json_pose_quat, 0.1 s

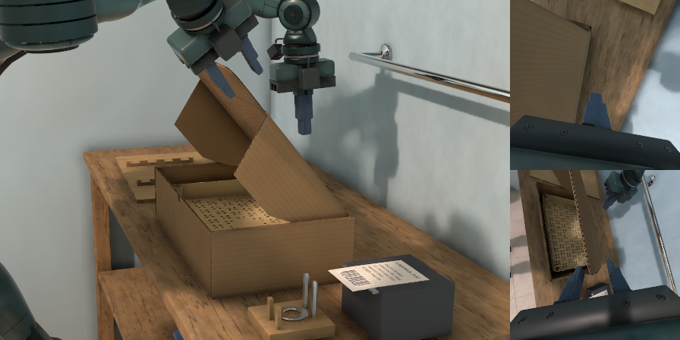R 439 -158 327, 51 47 -72, 79 8 61, 42. L 621 114 190, 7 0 -100, 99 8 7, 0. Base. Camera 185 -1273 493, 23 94 -26, 97 -24 0
{"right": {"position": [0.439, -0.158, 0.327], "rotation": [0.060, 0.571, 0.731, 0.368], "gripper": 0.042}, "left": {"position": [0.621, 0.114, 0.190], "rotation": [0.024, 0.679, 0.733, 0.023], "gripper": 0.000}, "base": [0.000, 0.000, 0.000]}

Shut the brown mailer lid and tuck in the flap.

{"right": {"position": [0.433, -0.091, 0.327], "rotation": [0.060, 0.572, 0.730, 0.369]}, "left": {"position": [0.620, 0.106, 0.178], "rotation": [0.026, 0.679, 0.733, 0.026]}}
